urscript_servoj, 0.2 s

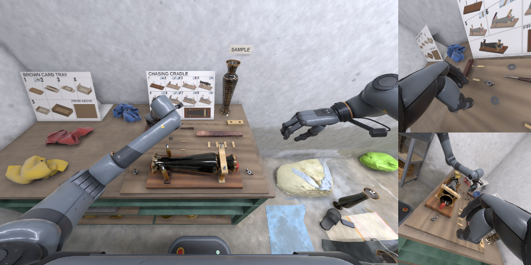R joints 0 90 6 104 139 -75 -71, 462 -353 221, 5 23 -97, 17 96 24, 30, tips 17 24 123, 26 70 125, 6 70 125, -13 40 66. L joints 37 32 -39 98 11 -107 88, 617 208 110, -1 2 -100, -65 -76 -1, 37, tips 17 -20 124, 26 -74 125, 6 -73 125, -13 -40 66. Torso joints 626. Base. Head 0 47. Camera 130 0 601, 68 0 -73, 0 -100 0
servoj([0.0032, 1.5794, 0.1020, 1.8065, 2.4242, -1.3157, -1.2318]) # right
rq_move(175) # right
set_thumb([0.017, 0.024, 0.123]) # right
set_index([0.026, 0.070, 0.125]) # right
set_middle([0.006, 0.070, 0.125]) # right
set_ring([-0.013, 0.040, 0.066]) # right
servoj([0.6460, 0.5632, -0.6827, 1.7080, 0.1861, -1.8649, 1.5324]) # left
rq_move(158) # left
set_thumb([0.017, -0.020, 0.124]) # left
set_index([0.026, -0.074, 0.125]) # left
set_middle([0.006, -0.073, 0.125]) # left
set_ring([-0.013, -0.040, 0.066]) # left
set_torso([0.626])
set_base([0.000, 0.000, 0.0000])
set_head([0.0011, 0.8213])

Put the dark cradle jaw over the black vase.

servoj([0.0045, 1.5784, 0.1003, 1.8054, 2.4239, -1.3165, -1.2323]) # right
rq_move(174) # right
set_ring([-0.013, 0.041, 0.066]) # right
servoj([0.6944, 0.5161, -0.6502, 1.5370, 0.1723, -1.8902, 1.6485]) # left
rq_move(156) # left
set_base([0.000, 0.000, -0.0001])
